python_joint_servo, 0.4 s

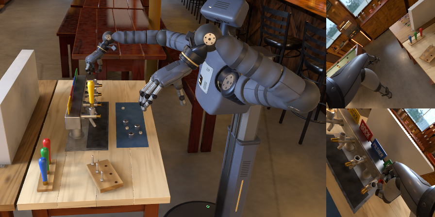R joints 71 72 -73 64 108 -56 -40, 578 -545 215, 0 -1 -100, 91 40 0, 4, tips 17 32 107, 18 59 108, 7 43 69, -10 41 61, -21 40 56. L joints 27 111 6 107 109 -80 18, 403 440 528, 0 0 -100, -100 0 0, 96, tips 15 12 123, 21 -106 124, 4 -106 125, -13 -107 122, -28 -104 102. Torso joints 769. Base. Camera 609 1285 969, -21 -86 -47, -98 20 6
right.servo_j([1.235, 1.258, -1.276, 1.118, 1.885, -0.972, -0.706])
right.gripper.move(0.004)
right.move_thumb(0.017, 0.032, 0.107)
right.move_index(0.018, 0.059, 0.108)
right.move_middle(0.007, 0.043, 0.069)
right.move_ring(-0.010, 0.041, 0.061)
right.move_little(-0.021, 0.040, 0.056)
left.servo_j([0.478, 1.934, 0.105, 1.866, 1.895, -1.401, 0.318])
left.gripper.move(0.096)
left.move_thumb(0.015, 0.012, 0.123)
left.move_index(0.021, -0.106, 0.124)
left.move_middle(0.004, -0.106, 0.125)
left.move_ring(-0.013, -0.107, 0.122)
left.move_little(-0.028, -0.104, 0.102)
torso.move(0.769)
base.move(0.000, 0.000, 0.000)

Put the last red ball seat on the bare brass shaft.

right.servo_j([1.179, 1.256, -1.275, 1.117, 1.908, -0.920, -0.732])
right.gripper.move(0.001)
right.move_thumb(0.018, 0.034, 0.106)
right.move_index(0.018, 0.057, 0.107)
left.servo_j([0.480, 1.933, 0.104, 1.867, 1.895, -1.402, 0.318])
